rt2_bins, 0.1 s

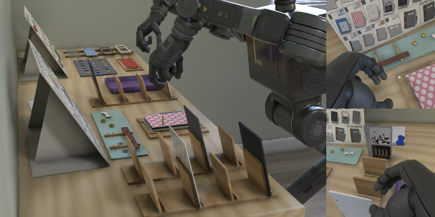R 371 -368 168, -10 64 -76, 98 -6 -18, 25, tips 15 27 124, 23 66 125, 7 67 125, -10 40 66, -21 39 60. L 459 118 186, -29 -34 -90, -95 -2 31, 34, tips 15 -22 124, 24 -71 125, 6 -71 126, -10 -40 66, -21 -39 60. Base. Camera 825 1295 531, -27 -90 -33, -96 29 0

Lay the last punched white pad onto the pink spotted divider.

0 127 132 123 128 128 128 210 128 128 128 128 128 128 128 127 128 128 128 128 128 128 128 128 128 128 128 128 128 165 128 128 128 128 128 128 128 128 128 128 128 128 128 128 128 128 128 128
